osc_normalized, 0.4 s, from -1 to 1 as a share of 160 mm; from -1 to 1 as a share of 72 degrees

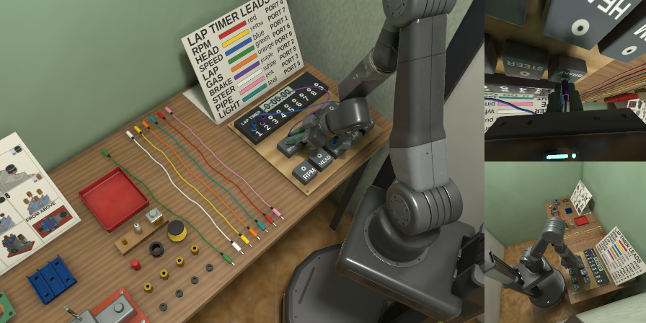R 427 -178 66, 68 12 -72, -17 99 0, 11. Base. Camera 235 557 1042, 24 -50 -83, -89 -45 1

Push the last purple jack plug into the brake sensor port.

[-0.001, 0.000, -0.031, 0.000, 0.000, 0.000, 1.00, 0.000, 0.000, 0.000]
